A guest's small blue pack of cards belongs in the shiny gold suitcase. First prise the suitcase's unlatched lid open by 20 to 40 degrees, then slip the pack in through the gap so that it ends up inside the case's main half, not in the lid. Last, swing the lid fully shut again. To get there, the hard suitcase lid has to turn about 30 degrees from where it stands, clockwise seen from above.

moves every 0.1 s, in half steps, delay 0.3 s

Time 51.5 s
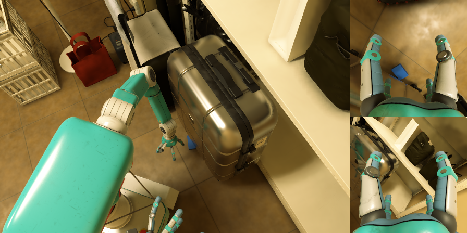C563 R480706273561507579579506438126t500427623i572500623m500572623r428500623e441760190 L451882387492598484405488470126t500572624i573500623m500427623r427500623e436767426

R497536501e518544504 L500536500e509538500
R497536501e518546504 L503538499e510538498
R497534501e520542505 L504536497e510538498
R495524502499500497500e528532507 L505528498e507532504
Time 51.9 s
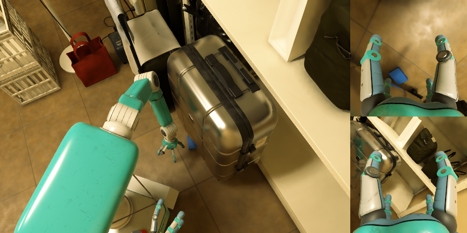C563 R480715273561507579579506438126t500427623i572500623m500572623r428500623e444771191 L451892387492598484405488470126t500572624i573500623m500427623r427500623e438775426

R495508502e525516508 L505512498499498497500e506516505
L504500500e503504504
hold
hold
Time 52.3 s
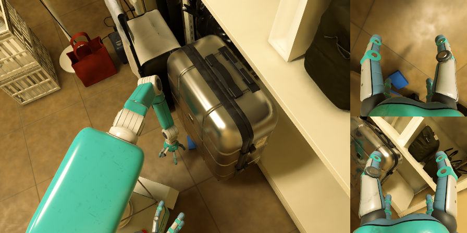C563 R480721273561507579579505438126t500427623i572500623m500572623r428500623e449777192 L452898387493598483405488470126t500572624i573500623m500427623r427500623e440782427

hold
L502512505503496499500
L505530512505488498500
L514556522508476497500
